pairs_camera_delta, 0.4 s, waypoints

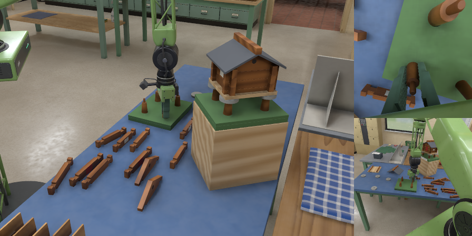R -44 -6 1338, -2 87 49, -21 -48 85, 21. Base. Camera 676, 2 -87 -49

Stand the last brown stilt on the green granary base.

position x=+0 y=+1 z=+0 grip=+12 | base forward=+0 left=+0 turn_left=+0.0
